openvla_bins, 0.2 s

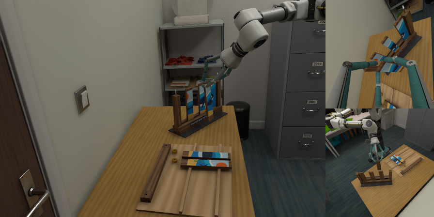R 187 -113 1162, -47 50 73, 60 79 -15, 29, tips 0 -14 196, 23 7 198, -24 7 198. Base. Camera 595, -8 -92 -38

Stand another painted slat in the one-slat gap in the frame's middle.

119 120 150 133 134 139 21 128 128 128 128 128 128 128 128 128 128 128 128
